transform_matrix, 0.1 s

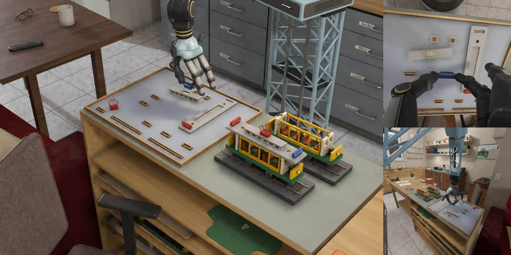R 683 190 974, -1 7 -100, -23 97 7, 38, tips 0 -33 176, 30 95 176, 0 29 178, -30 95 176. Camera 1609 1631 1957, -45 -69 -57, -83 56 -2
matrix: -0.974 -0.226 -0.012 0.683 -0.227 0.971 0.073 0.190 -0.005 0.074 -0.997 0.974; gripper: 0.038; thumb: 0.000 -0.033 0.176; index: 0.030 0.095 0.176; middle: 0.000 0.029 0.178; ring: -0.030 0.095 0.176

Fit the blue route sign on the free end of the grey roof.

matrix: -0.973 -0.229 -0.025 0.633 -0.230 0.969 0.086 0.217 0.005 0.090 -0.996 0.966; gripper: 0.023; thumb: 0.000 -0.018 0.171; middle: 0.000 0.006 0.170
